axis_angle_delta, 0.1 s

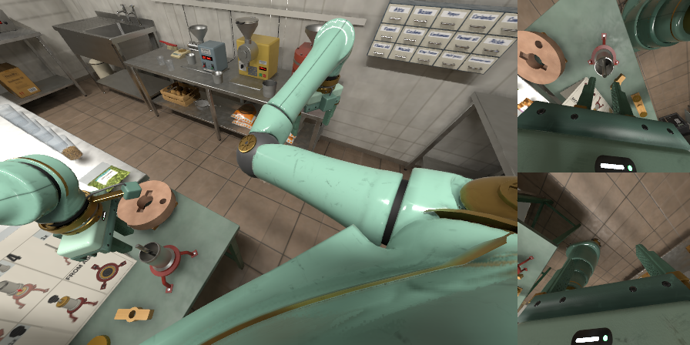R 430 -374 349, 0 0 -100, 0 -100 0, 110. L 338 183 286, -1 0 -100, -99 10 1, 30. Base. Camera 101 -33 682, 55 -27 -79, -44 -90 0

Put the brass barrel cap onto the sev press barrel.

right position: 0.0 0.0 0.0
left position: 0.0 0.0 0.0
base: -0.2 0.4 0.0
